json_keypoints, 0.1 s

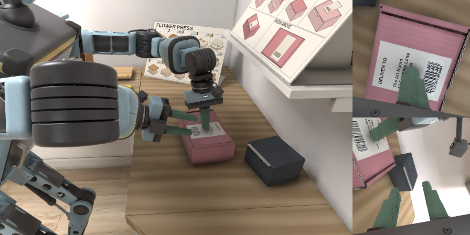R 537 -63 155, 95 16 -28, 27 5 96, 36. L 598 43 84, 13 -15 -98, -97 -20 -10, 0. Base. Camera 489 -612 517, 2 85 -53, 100 -1 2
{"right": {"points": [423.3, -82.8, 188.3, 529.3, -64.5, 128.2, 544.5, -61.9, 181.6]}, "left": {"points": [582.0, 61.0, 201.5, 588.2, 41.5, 82.8, 607.7, 45.4, 84.9]}, "base": [0.0, 0.0, 0.000]}

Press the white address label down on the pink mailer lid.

{"right": {"points": [423.3, -83.1, 188.6, 529.3, -64.7, 128.6, 544.5, -62.1, 181.9]}, "left": {"points": [568.4, 58.4, 214.0, 574.7, 38.7, 95.4, 594.2, 42.7, 97.4]}}
